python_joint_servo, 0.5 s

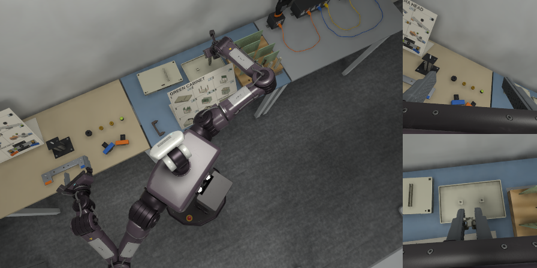R joints 57 120 -76 103 -43 2 -69, 334 -673 1073, 42 -26 -87, -52 -86 1, 15. L joints -5 51 40 143 -73 -10 -66, 455 240 1245, 80 -43 -42, -31 -89 33, 110. Torso joints 827. Base. Camera -86 93 2406, 14 -24 -96, -84 -55 2
right.servo_j([0.988, 2.099, -1.325, 1.789, -0.753, 0.036, -1.203])
right.gripper.move(0.015)
left.servo_j([-0.091, 0.897, 0.693, 2.498, -1.282, -0.171, -1.160])
left.gripper.move(0.110)
torso.move(0.827)
base.move(0.000, 0.000, 0.000)

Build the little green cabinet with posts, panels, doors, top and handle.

right.servo_j([0.940, 1.795, -1.178, 1.778, -0.877, -0.205, -1.025])
right.gripper.move(0.000)
left.servo_j([-0.092, 0.896, 0.695, 2.500, -1.283, -0.169, -1.159])
